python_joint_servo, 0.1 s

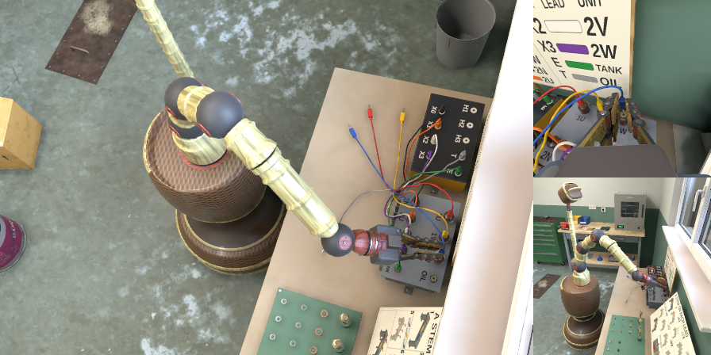R joints 40 20 22 86 88 38 -114, 739 -375 179, 86 7 -51, 8 -100 0, 12. Torso joints 31. Camera 609 -799 1788, -19 35 -92, 98 9 -17
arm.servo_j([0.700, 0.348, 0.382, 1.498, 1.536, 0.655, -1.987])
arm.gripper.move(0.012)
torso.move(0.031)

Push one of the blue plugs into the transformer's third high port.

arm.servo_j([0.702, 0.348, 0.385, 1.497, 1.541, 0.659, -1.990])
arm.gripper.move(0.000)
